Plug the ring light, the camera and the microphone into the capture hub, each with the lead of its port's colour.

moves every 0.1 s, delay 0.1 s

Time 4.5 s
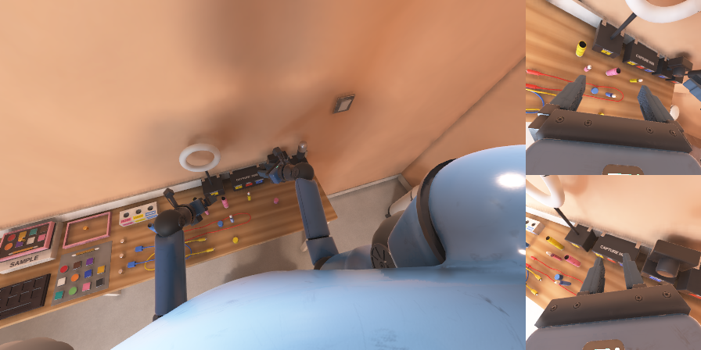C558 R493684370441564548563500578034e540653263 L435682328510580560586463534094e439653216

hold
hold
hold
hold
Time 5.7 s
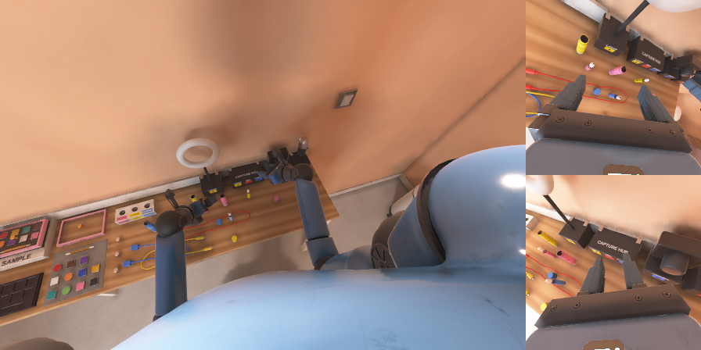C558 R493685370441565548563500578034e541653263 L435684328510580560586463534094e440653216

R500519500e500520500 L500518500e500520500
R500518500e500520500 L500518500e500520501
R500516500e500520500 L500517500e500520501
R500511500e500518501 L500511500e500518501
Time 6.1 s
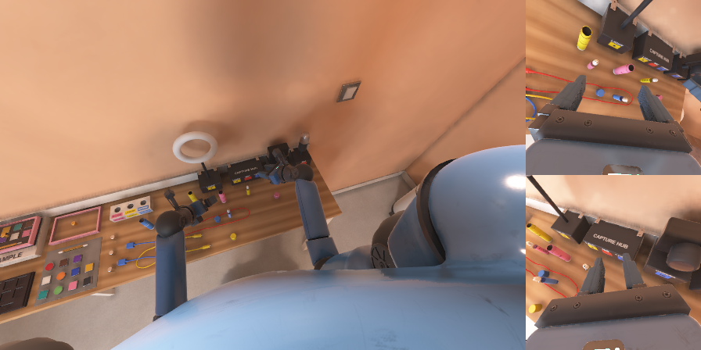C558 R493685370441564548563500578034e541653263 L435684328510580560586463534094e440653216

hold
hold
hold
hold
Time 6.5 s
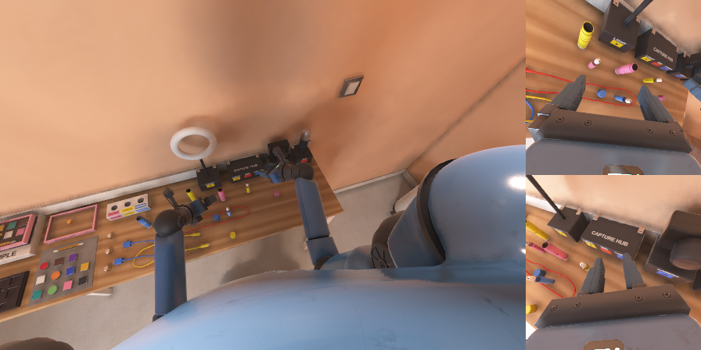C558 R493683370441565548563500578034e541653263 L435682328510580560586463534094e440653216

hold
R493501496500496500500
R485502491500490500500
R476503486500485500500
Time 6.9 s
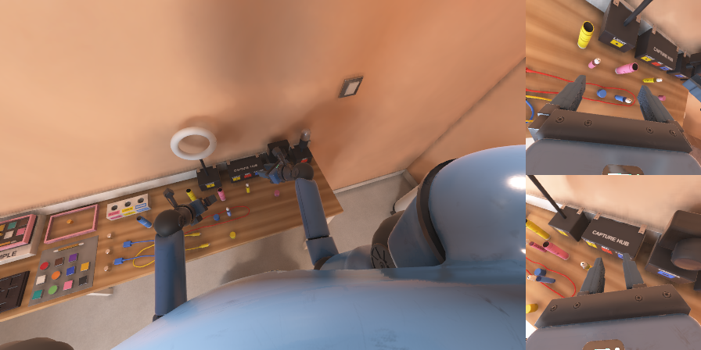C558 R492684369440565547561500579034e541653263 L435682328510580560586463534094e440653216

R470504482500481500500
R468506481500479500500
R471506484500479500500
R479506489500484501500
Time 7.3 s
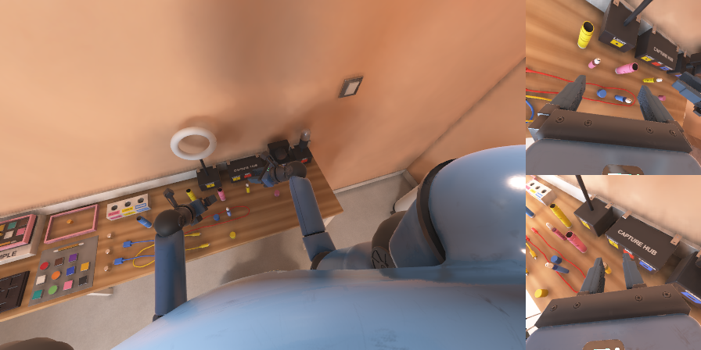C558 R480686362429565529538500593034e539653267 L435682328510580560586463534094e440653216

R487506494500490501500
R495504498500495500500
hold
hold
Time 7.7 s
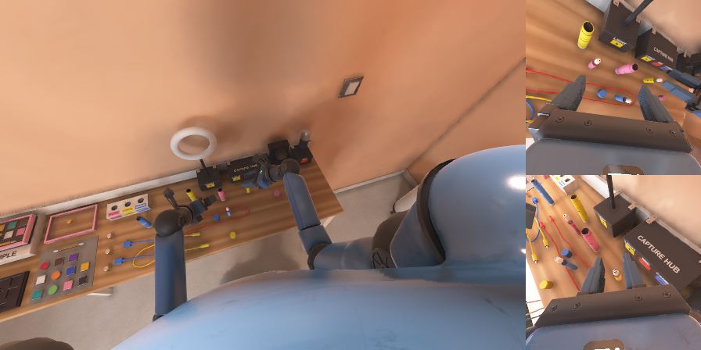C558 R473688359425564517521500598034e538652272 L435682328510580560586463534094e440653216

hold
R500509499
R500518499
R500522499
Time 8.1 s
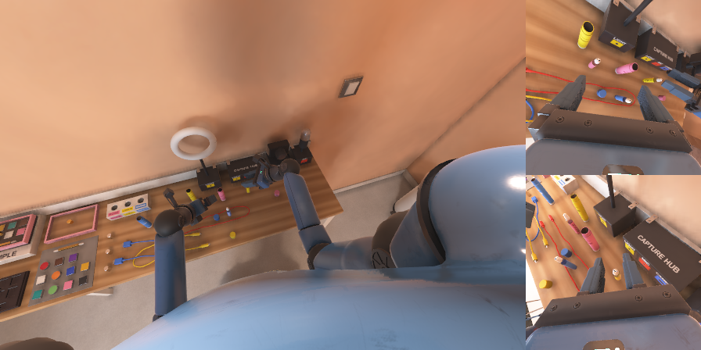C558 R473690359425564516521500598034e538652272 L435682328510580560586463534094e440653216

R501522500
R501520500
R500517500
R500514500
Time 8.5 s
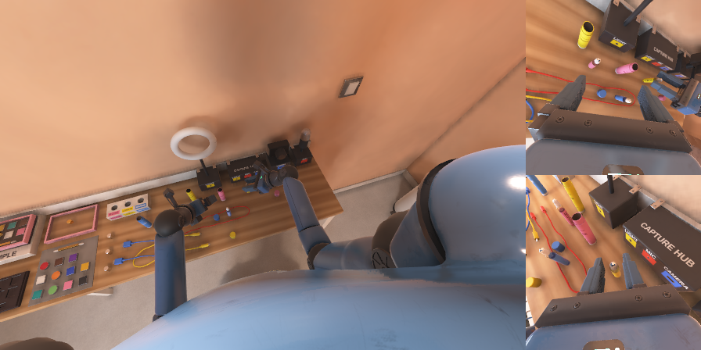C558 R473699359425564516521500598034e538652272 L435682328510580560586463534094e440653216

R500512500
R500508499
hold
hold
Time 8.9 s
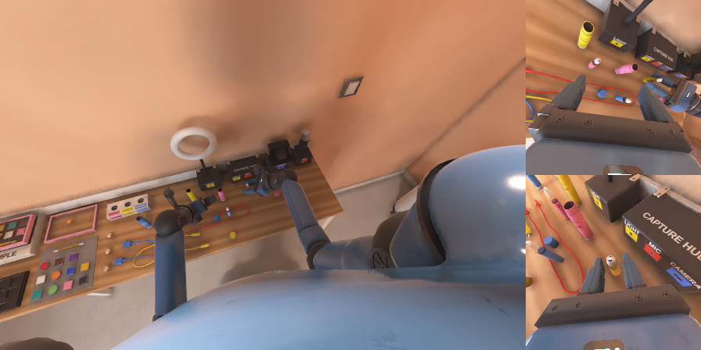C558 R473704359425564516521500598034e538652273 L435682328510580560586463534094e440653216

hold
hold
R500500500500500500497
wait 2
R501499500500500500497
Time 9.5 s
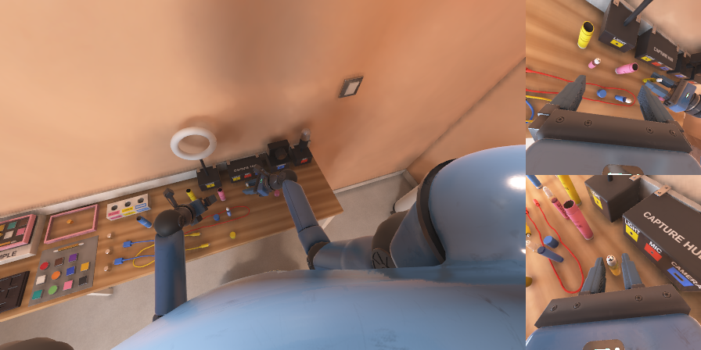C558 R473705359425564516521500598031e538652273 L435682328510580560586463534094e440653216

hold
R500500500500500500497
hold
R500500500500500500497
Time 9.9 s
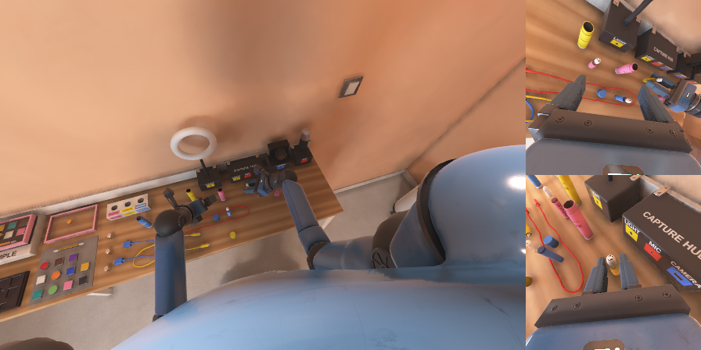C558 R473704359425564516521500598025e538652273 L435682328510580560586463534094e440653216

hold
R500499500500500500497
hold
R500500500500500500497
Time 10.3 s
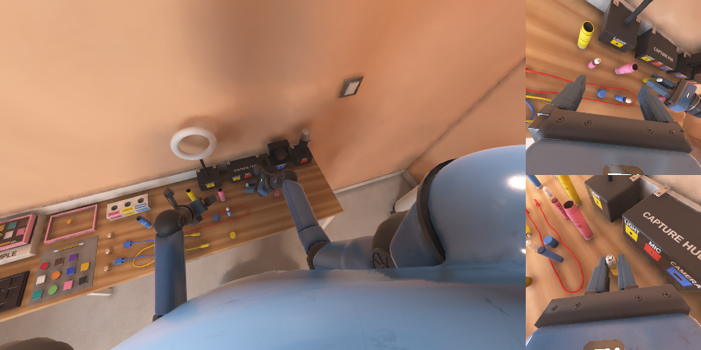C558 R473704359425564516521500598019e538652273 L435682328510580560586463534094e440653216

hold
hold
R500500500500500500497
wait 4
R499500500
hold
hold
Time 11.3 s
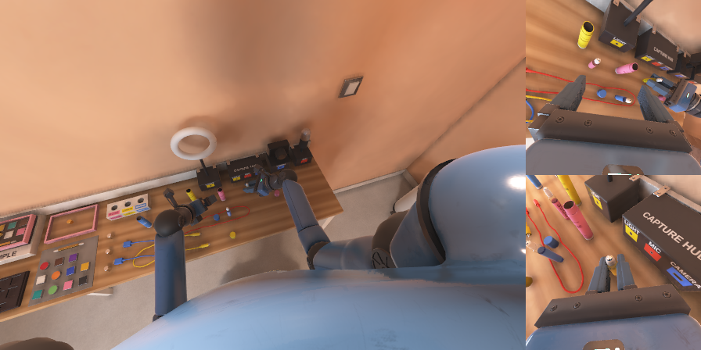C558 R473704359425564516521500598017e538652273 L435682328510580560586463534094e440653216

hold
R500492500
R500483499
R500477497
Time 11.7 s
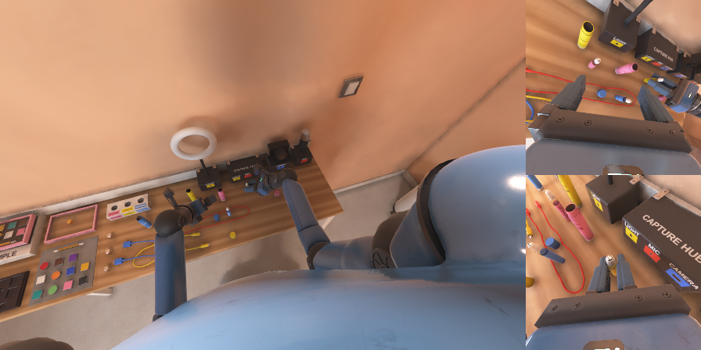C558 R473702359425564517521500598017e538652273 L435682328510580560586463534094e440653216

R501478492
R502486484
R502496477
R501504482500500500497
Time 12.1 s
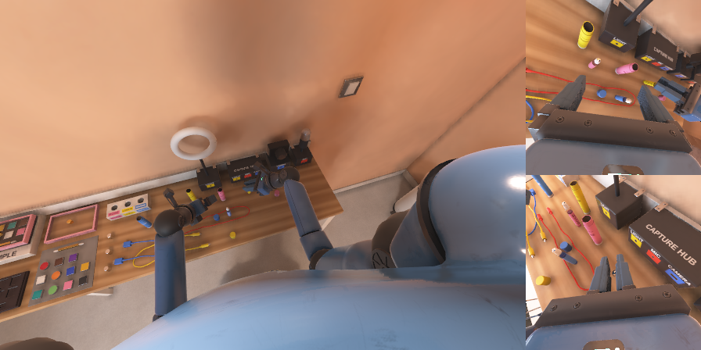C558 R474695354425564517521500598015e539653268 L435682328510580560586463534094e440653216

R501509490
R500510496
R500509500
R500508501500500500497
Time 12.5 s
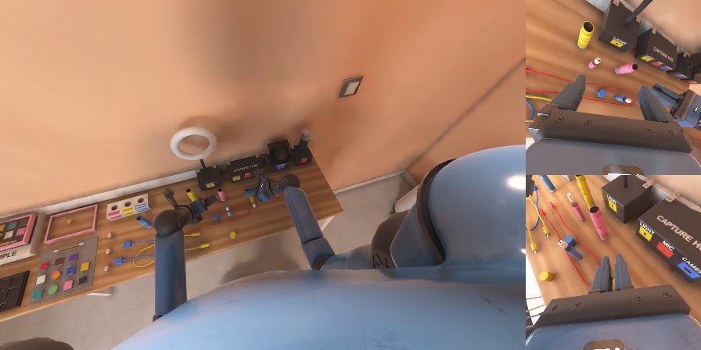C558 R474698350425564517521500598012e540653263 L435682329510580560586463534094e440653216

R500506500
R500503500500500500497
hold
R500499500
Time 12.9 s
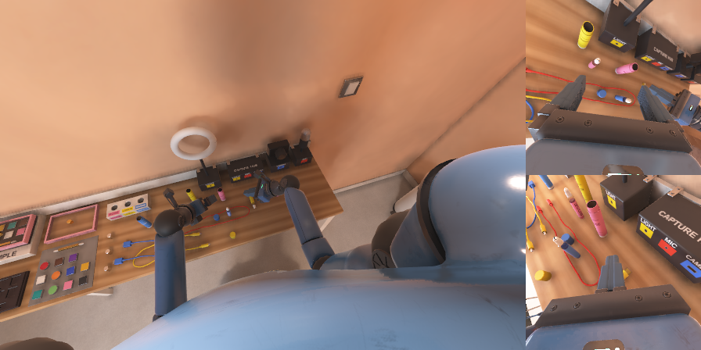C558 R474701350425564517521500598000e540653264 L435682328510580560586463534094e440653216

hold
hold
R500500500500500500534
hold
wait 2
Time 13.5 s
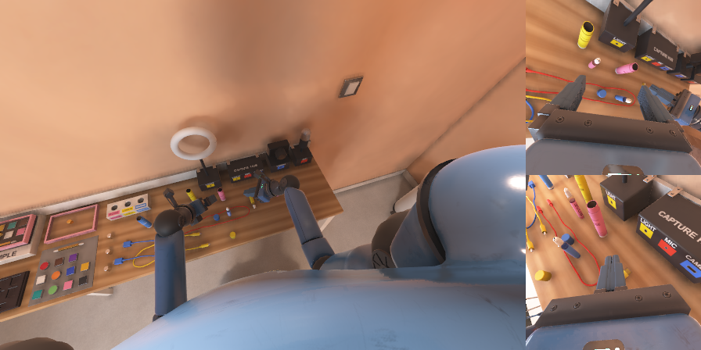C558 R474700350425564517521500598008e540653264 L435682328510580560586463534094e440653216

hold
hold
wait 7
R501499500
hold
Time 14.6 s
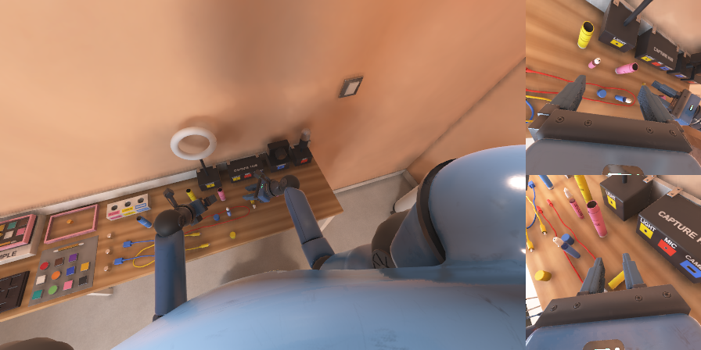C558 R474700350425564517521500598034e540653264 L435682328510580560586463534094e440653216

hold
R500497500503499499496
R500493500507497498500
R501494499513494496500
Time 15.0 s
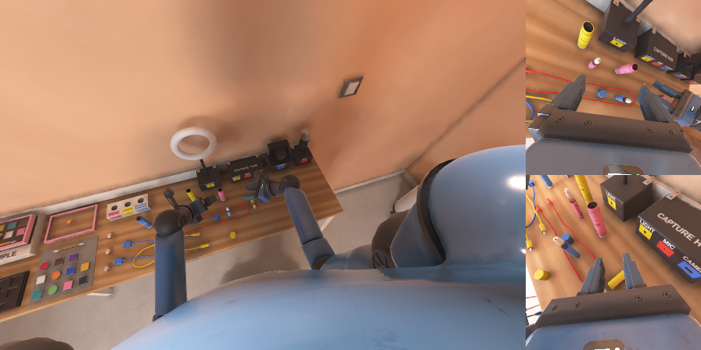C558 R474699350426565518520496598034e540653263 L435682328510580560586463534094e440653216

R501497499519491495500
R501499499523489493500
R502499500525488491500
R502499499526487489500
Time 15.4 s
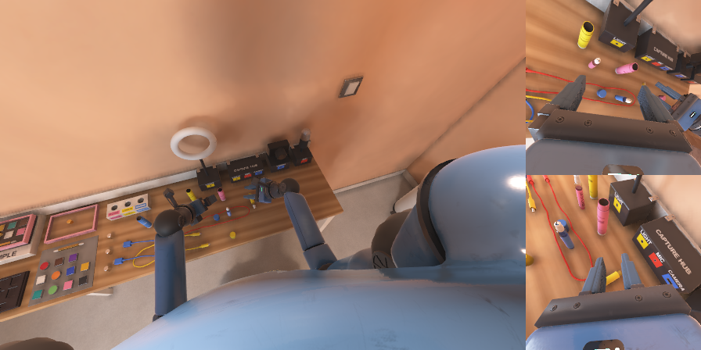C558 R475698350428565527504466594030e541653259 L435682328510580560586463534094e440653216

R502499499525487488500
R502500499524488488500
R502500500524488487500
R502499499523488486500
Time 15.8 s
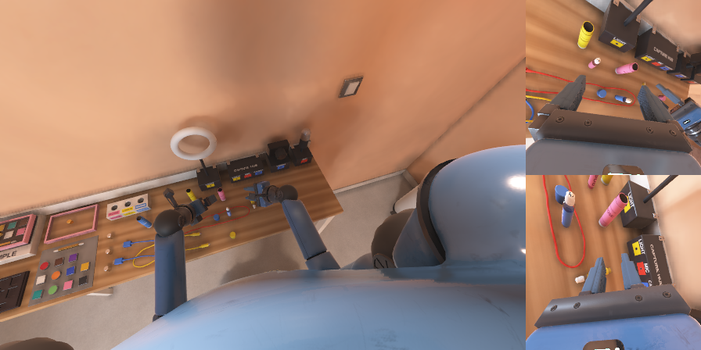C558 R476698349434565538478435573030e544653253 L435682328510580560586463534094e440653216

R502499499522488485500
R503500499522488483500
R503499500521488482500
R502499499520488482500
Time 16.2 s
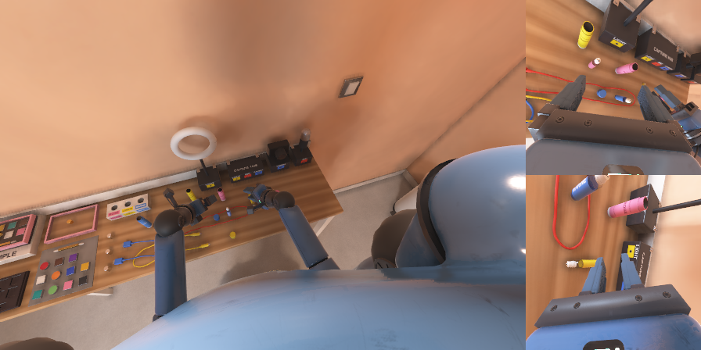C558 R477698349442565549450424541030e546653249 L435682328510580560586463534094e440653216

R502499499519488481500
R503500498518487480500
R503500498517487479500
R504499498516488478500
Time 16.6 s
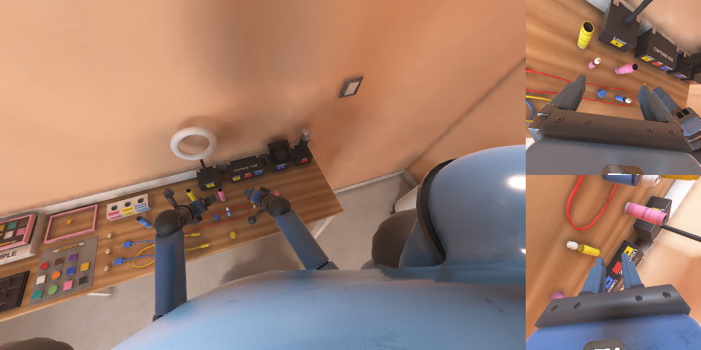C558 R478698349451565557423436507030e549652247 L435682328510580560586463534094e440653216

R504499497514488477500
R504499496512488476500
R504499496510488475500
R504499495506488476500
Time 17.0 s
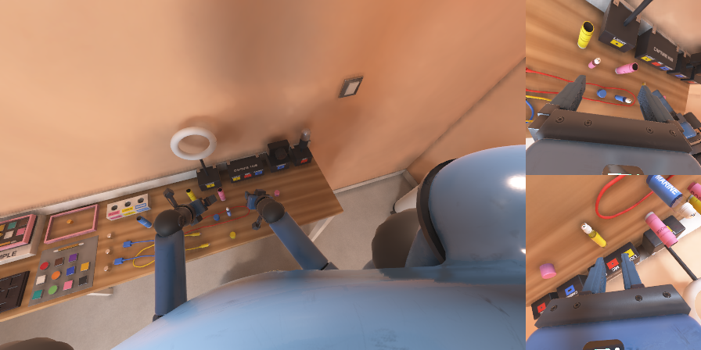C558 R480697347463568563407468480030e550652247 L435682328510580560586463534094e440653216

R504498495503489479500
R504499496502492484500
R503500496501495489500
R502499498500498494500
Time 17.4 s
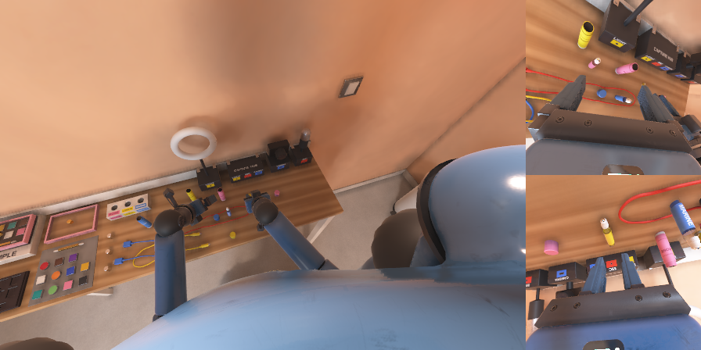C558 R482697345475574563406497466030e550652249 L435682328510580560586463534094e440653216

hold
hold
hold
R499508502500499501500
R498516505
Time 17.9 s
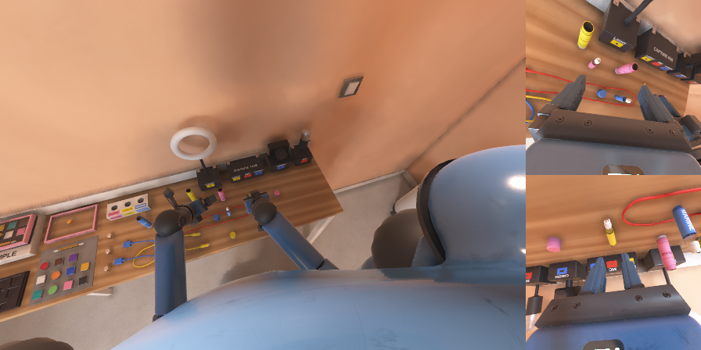C558 R482697345477575562406500465030e550652250 L435682328510580560586463534094e440653216

R498520505
R498520504
R499519503
R499516501
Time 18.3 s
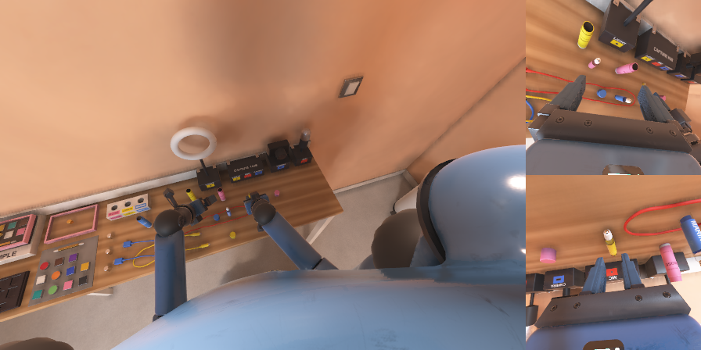C558 R481705347476574562407500464030e548653251 L435682328510580560586463534094e440653216

R500513500
R500512499
R500507500
hold
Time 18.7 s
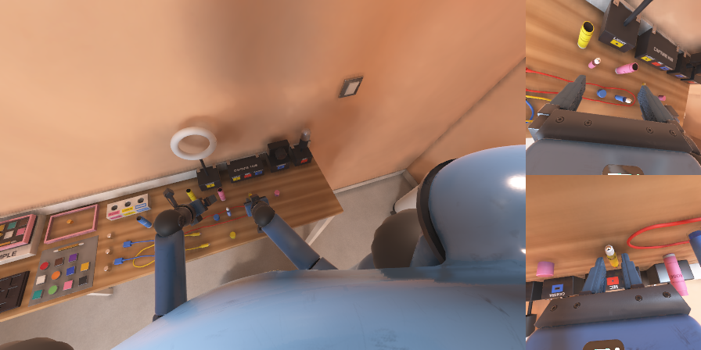C558 R481711347476574562407500464030e548653252 L435682328510580560586463534094e440653216

hold
hold
R500500499500500500497
hold
hold
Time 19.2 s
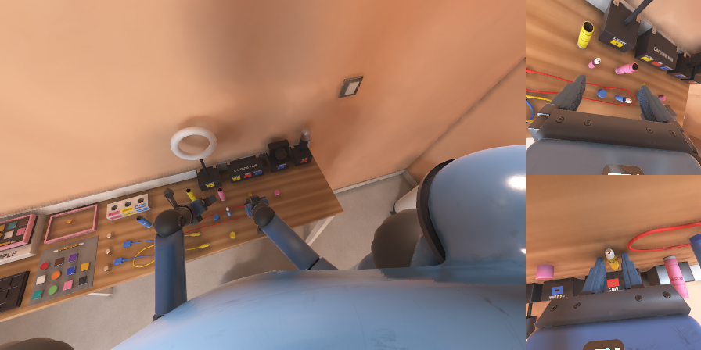C558 R481712347476574562407500464030e547653252 L435682328510580560586463534094e440653216

hold
R500499500500500500497
hold
R500500500500500500497
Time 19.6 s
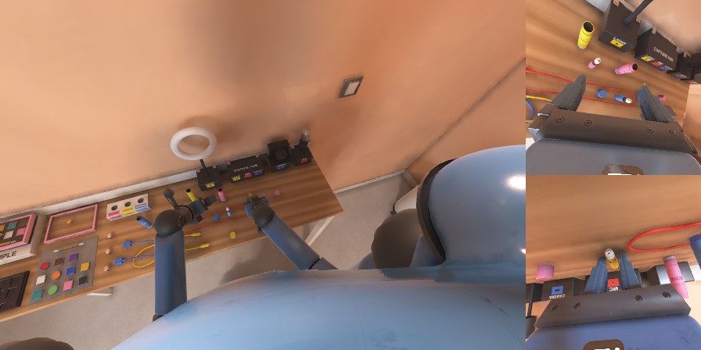C558 R481712347476574562407500464025e548653252 L435682328510580560586463534094e440653216

hold
R500500500500500500497
hold
R500499500500500500497
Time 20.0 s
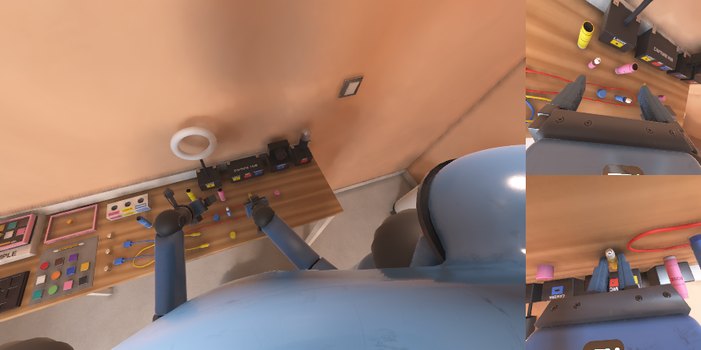C558 R481712347476574562407500464019e547653252 L435682328510580560586463534094e440653216

hold
R500500500500500500497
hold
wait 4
R500491500
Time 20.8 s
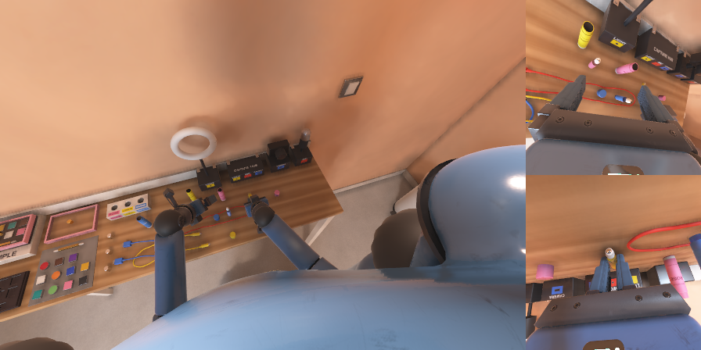C558 R481712347476574562407500464015e547653252 L435682328510580560586463534094e440653216

R500481500500499499500
R500476500498496494500
R501477499496492490500
R502478498494489487500
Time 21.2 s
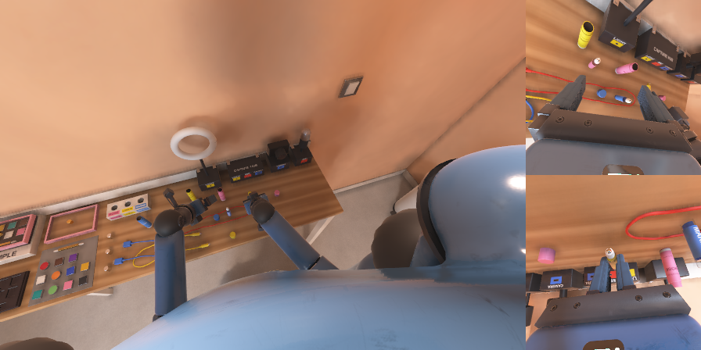C558 R481704347477577560409504460015e547653252 L435682328510580560586463534094e440653216

R504481498493488484500
R507484499493488484500
R512487499493488484500
R518488498492488484500
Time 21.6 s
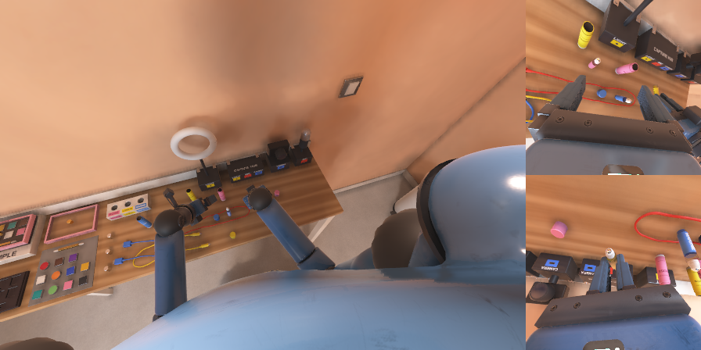C558 R483696346486587548420519443015e543653257 L435682328510580560586463534094e440653216

R523489498492488484500
R528491499493488484500
R532492500493488483500
R535492500493488483500
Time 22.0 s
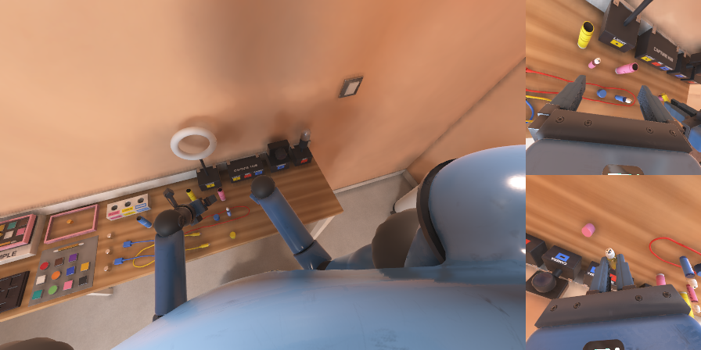C558 R494691346501593537439529426015e540653261 L435682328510580560586463534094e440653216

R538493500493488484500
R540494500493488484500
R541494500493487484500
R542495500493487484500
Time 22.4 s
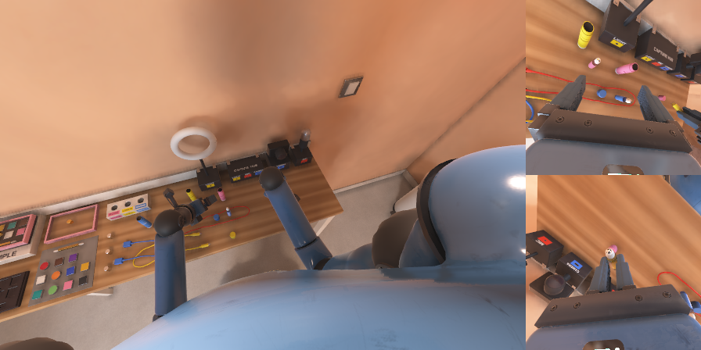C558 R511688346518594528462533413015e540653262 L435682328510580560586463534094e440653216

R542497501493488483500
R542498501493488483500
R542499501493488483500
R543500501493488483500
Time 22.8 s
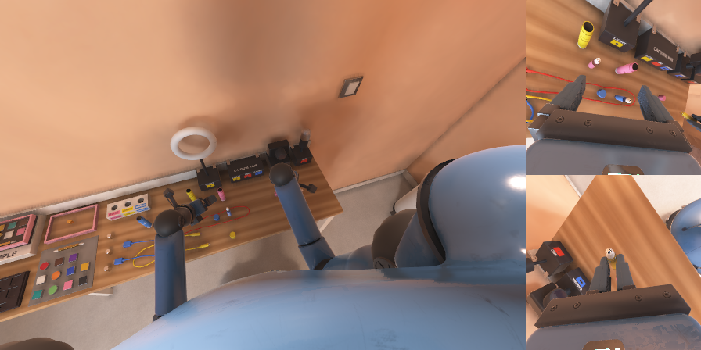C558 R530687346536591523488529405015e540653262 L435682328510580560586463534094e440653216

R544500501494487484500
R544501501494487484500
R544503502493488483500
R541504502493488483500
